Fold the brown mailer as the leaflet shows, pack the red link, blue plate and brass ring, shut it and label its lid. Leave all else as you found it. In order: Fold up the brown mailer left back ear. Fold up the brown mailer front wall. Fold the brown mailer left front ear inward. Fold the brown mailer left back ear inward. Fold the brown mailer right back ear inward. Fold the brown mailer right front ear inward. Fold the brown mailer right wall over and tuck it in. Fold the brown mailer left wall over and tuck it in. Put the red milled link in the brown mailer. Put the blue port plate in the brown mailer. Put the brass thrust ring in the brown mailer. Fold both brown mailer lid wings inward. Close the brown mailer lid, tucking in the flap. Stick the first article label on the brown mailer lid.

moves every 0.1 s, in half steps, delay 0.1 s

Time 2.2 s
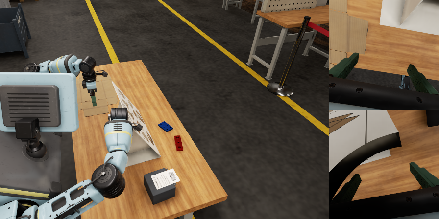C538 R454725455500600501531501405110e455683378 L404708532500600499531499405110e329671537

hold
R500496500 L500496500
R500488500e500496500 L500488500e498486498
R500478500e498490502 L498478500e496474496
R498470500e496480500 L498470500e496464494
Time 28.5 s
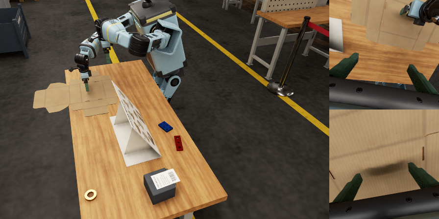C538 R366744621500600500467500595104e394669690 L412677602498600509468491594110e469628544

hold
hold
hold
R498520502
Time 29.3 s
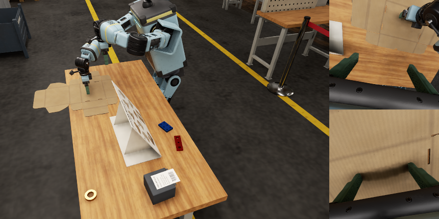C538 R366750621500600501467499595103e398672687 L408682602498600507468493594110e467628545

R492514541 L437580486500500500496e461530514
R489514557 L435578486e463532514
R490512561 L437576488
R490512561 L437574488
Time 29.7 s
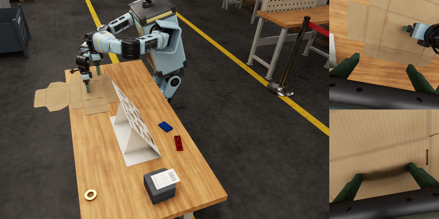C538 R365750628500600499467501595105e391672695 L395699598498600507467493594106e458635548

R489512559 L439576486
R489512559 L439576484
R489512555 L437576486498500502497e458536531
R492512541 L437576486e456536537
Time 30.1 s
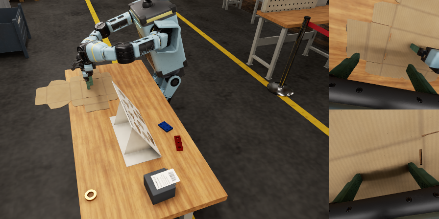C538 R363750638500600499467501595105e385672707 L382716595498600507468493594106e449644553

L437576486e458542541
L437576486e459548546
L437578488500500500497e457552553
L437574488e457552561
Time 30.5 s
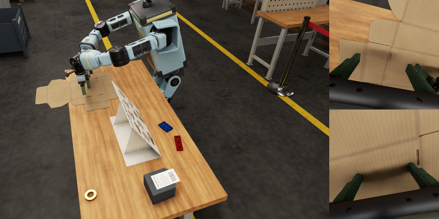C538 R362750640500600499467501595104e384671711 L368734592498600506468494594100e440654562

L441570487e460552566
L461542492e477532545
L486516499e493512516
Le500498500
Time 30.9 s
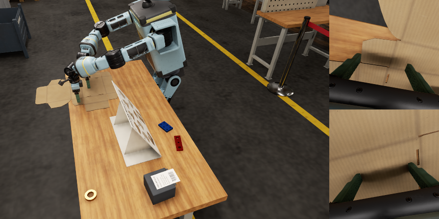C538 R362750640500600499467501595105e383671711 L359746590499600506468494595100e431664575

hold
R499512510 L498500500
R495512522 L498502494500498500500
R490514537 L497506490500496500500
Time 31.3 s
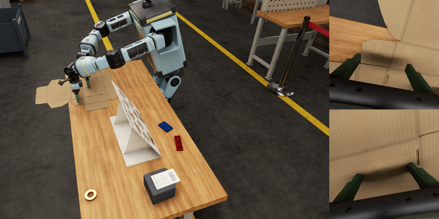C538 R362750640500600499467501595105e383671711 L359746590498600506468494594100e431664575

R489514545
R490512539 L498502500
R498500500506500500500
R506486460504498500500
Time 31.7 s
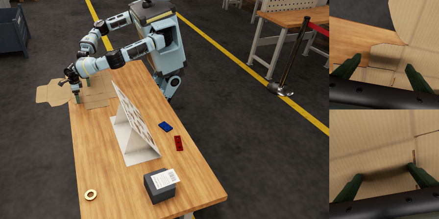C538 R361750646500600499467501595104e381671717 L358746589498600506466494594100e431665575

R507484455
hold
hold
R500500502
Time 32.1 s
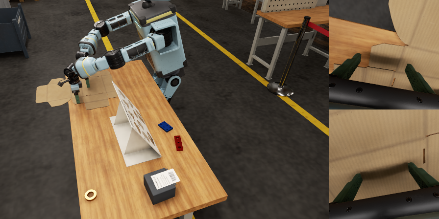C538 R362748640500600501466499594104e383670710 L358746588498600506466494594100e431665575

hold
hold
L502502500
R502502500 L502504500
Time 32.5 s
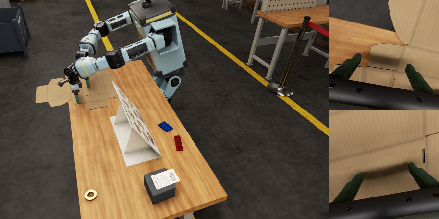C538 R362748640500600501466499594104e383670710 L358746589498600506466494594100e431665575

hold
hold
hold
R500506494
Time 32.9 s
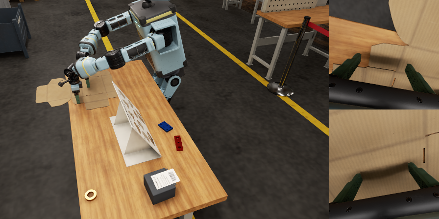C538 R362748640500600501466499594104e383670710 L359747589498600506466494594100e432665575

R501510490 L500502502
R502514494502498500500 L498516504
R500516498504498502500 L498530508500498500500
R500518500504500502500 L499530512
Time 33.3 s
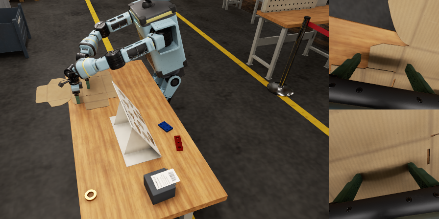C538 R362750638500600502466498594103e384671708 L358749589498600506466494594100e431666576

R500526502 L495522512
R500532502506500502500 L491514515
R500538502 L489508519
R500540502 L491506517
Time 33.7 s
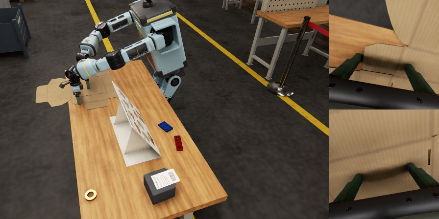C538 R362750638499600501465499594102e385671707 L358752592498600505465495594101e430669580

L492504508
L492502506
L492500506
L492498506
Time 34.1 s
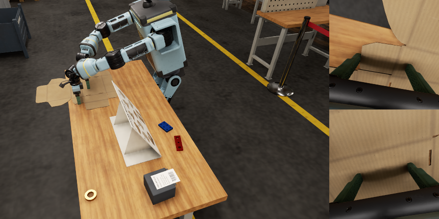C538 R362751638500600500465500594102e385672708 L358752593498600504465496594101e429669581

L492494506
L492490506
L492486508
L493480510
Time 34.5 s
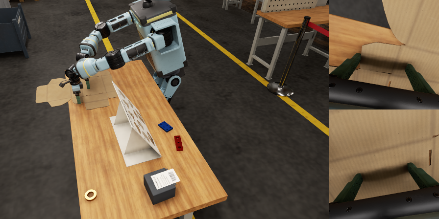C538 R362751638500600500465500594102e385672708 L358751593498600505465495594101e429668580

L491474513
L489470517
L489470521
L486468527
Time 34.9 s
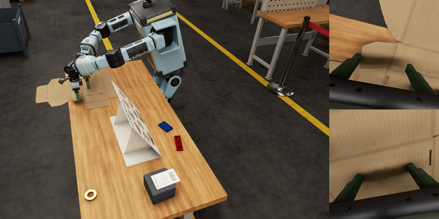C538 R362751638500600500465500594102e385672708 L357745594498600504465495594102e429665579

L486472529506500502500e496478500
L494484504518502507500e514490473
L505502478531502510500e535510448
R500538504512502503500 L510520463535500512500
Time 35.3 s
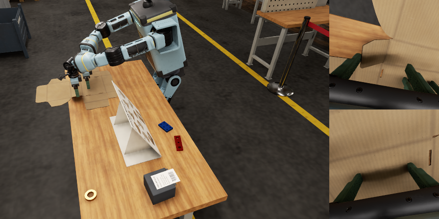C538 R362751638500600500465500594102e385672707 L357739596495599511466488593100e430661577

R500538504 L506528468533500512500
L497528490531500510500
L489520511529500510479
L487486519
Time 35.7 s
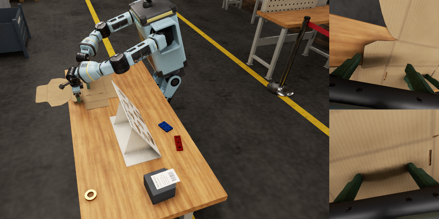C538 R362750638500600500465500594102e385672708 L358745593487593535468463587100e438669568

L487454521504500502460
L480452541498500498474
L477472551492500496478
L473498560492500496500e466484540
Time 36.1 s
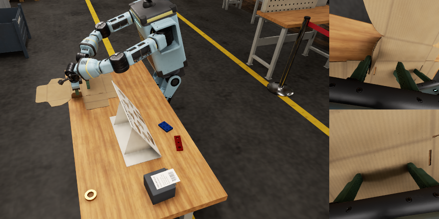C538 R362750638500600500465500594102e385672707 L356737599486592537468461586050e437667568

L473520560494500496495e465498550
L475540554494500496500e467514558
L479552545494500496500
L482552531494500498500
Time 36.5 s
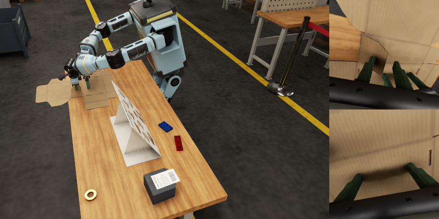C538 R362750638500600500465500594102e385672707 L351741612489594531467467588041e430667579

L489538517496500498500
L496484502
L504430494500502500500
L515416485498506502500
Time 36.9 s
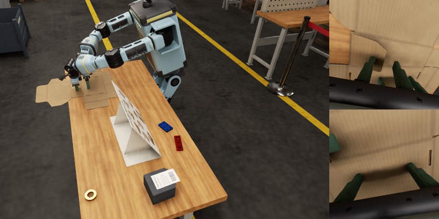C538 R362751638500600500465500594102e385672707 L350745616490595529467469589041e427669585

L531434482496514500507e521450441
L545464475496524500500e527464442
L556488471494532502512e535478444
L562498468492534502500
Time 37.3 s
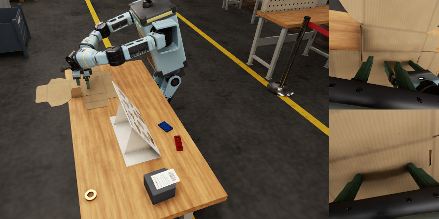C538 R362750638500600500465500594102e385672707 L358729612491596527480472594053e432659572

L562500470492534502506
L563506476492536502500
L559506485492536502506
L558510497492536502500
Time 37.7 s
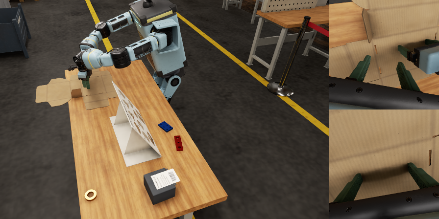C538 R362751638500600500465500594102e385672707 L373729607495597522507478597065e441656561

L556516505490536503505
L555520511490534503500e515492485
L553520517492534502506
L553520521492536502500
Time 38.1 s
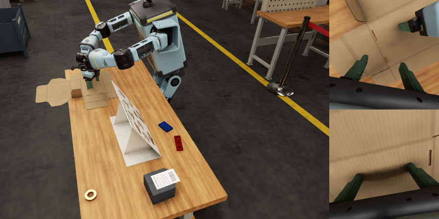C538 R362751638500600500465500594102e385672707 L385731609497599516530485594070e446655556

L551522521492536502505
L549524523492534502500
L546526525492534502506
L536526526492536502500e488500509
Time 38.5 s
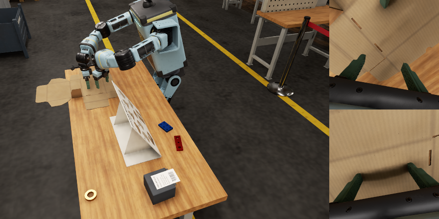C538 R362750638500600500465500594102e385672707 L398736615498599510558493581087e448655554

L523522523492536502506
L517522523490534503500
L515524525490534503505
L512526527492536502500
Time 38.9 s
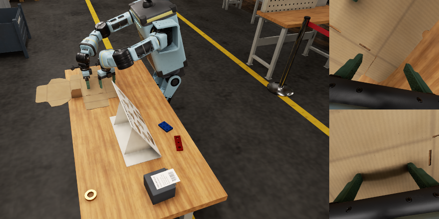C538 R362750638500600500465500594102e385672707 L405740621497600503578500563098e445656557

L510526529492536502506
L508526530492534504500
L508524530492532504500
L503516518496520502500
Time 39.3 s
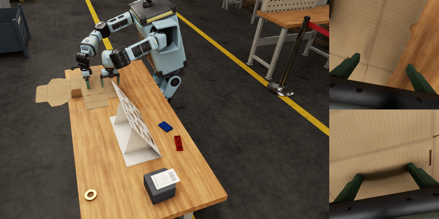C538 R362750638500600500465500594102e385672707 L408745628494600498592506540104e440659563

hold
L498502496500500498500
L498502496
hold
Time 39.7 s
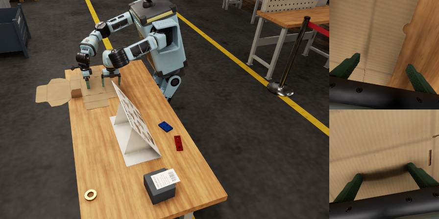C538 R362750638500600500465500594102e385672707 L408746630493600497594507534104e438659565

hold
hold
L494504496
L492504494
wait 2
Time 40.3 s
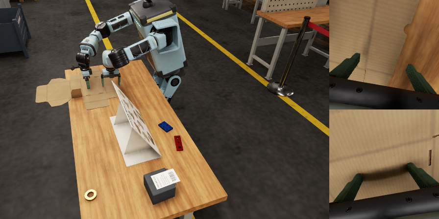C538 R362750638500600500465500594102e385672707 L408746630493600497594507534104e437659566

L490518495e496502506
L482534493
L482536493
L481526491
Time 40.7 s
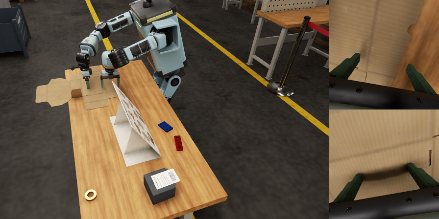C538 R362750638500600500465500594102e385672707 L407749629493600497594507534104e437660567

L477514489
L469512486
L469510486
L479508489
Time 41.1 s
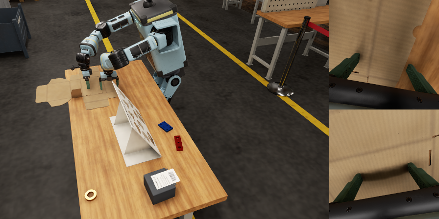C538 R362750638499600499465500594102e385672707 L404752629496600499594504534106e437662567

L483506491
L485504491
L485502491
L486500493500498508500
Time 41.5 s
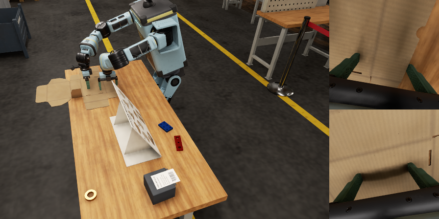C538 R362750638500600500465500594102e385672707 L403752628496600498594504534106e437662568

L486500493511500513500
L486498493523500517500
L486498493529502518500
L484496495527504522500
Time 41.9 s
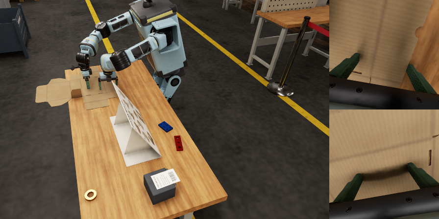C538 R362750638500600499465500594102e385672707 L403751628491599507594506534106e441662563

L484490497514508527500
L484484499498514532500
L484476499490510535500e509496489
L484470495490504533500
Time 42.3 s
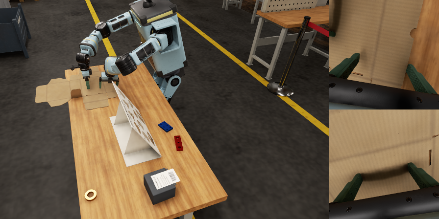C538 R362750638499600499465500594103e385672707 L403749629475595519594519529106e449664556

L480468493493500522500
L475470491
L475474487500486506500
L479480481502474504500
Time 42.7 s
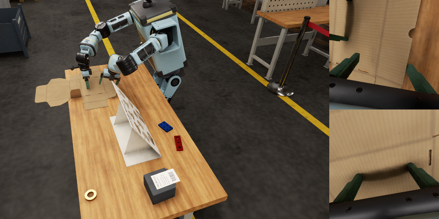C538 R361750637499600499466501594103e385672707 L402743628463592515591532526106e450662554

L481484479502470504500
L483486481502472504500
L473484484502488504500
L467486486506508500471
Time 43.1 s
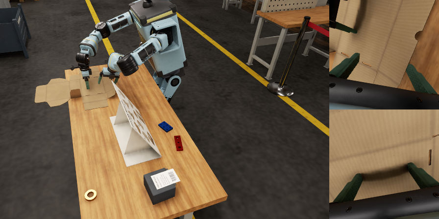C538 R361750637499600499466500594103e385672707 L400739625460591510584532544104e451663553

L465488478510512491500
L458494468513508485460
L450512469513508481468
L448530473511508479471e475494517
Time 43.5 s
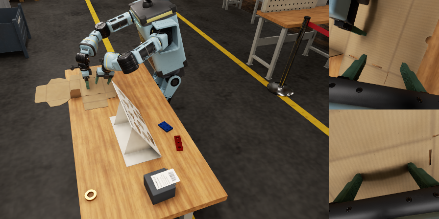C538 R361750637499600499466500594103e385672707 L393737621466593518588524541069e452658552

L455540481511508477500e467506526
L465534486509508479496
L487488491503506484500
L512440491497504488492
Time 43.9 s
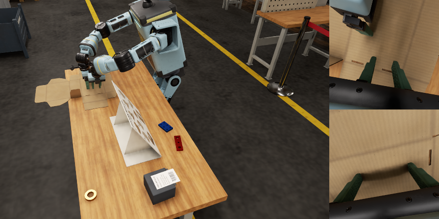C538 R361750637499600499466500594103e385672707 L384743617483595526593507537036e447659556

L540434492494502492500
L562458490492500494491
L577484487488498499500e534470472
L585502487486498503491e537478474
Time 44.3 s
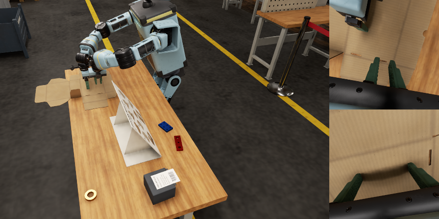C538 R361750637499600499466500594103e385672707 L392732615489597523594502535019e450652552

L589510489486498503500
L589510489486498503490
L589510489484498503500
L584510489486500503500
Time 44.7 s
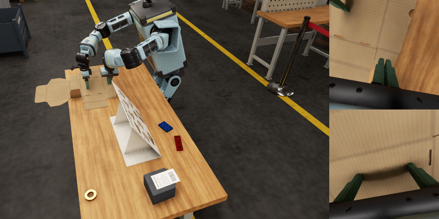C538 R361750637499600499466500594103e385672707 L412732613486598512593509536000e459649547

L550506493492500500500
hold
hold
hold
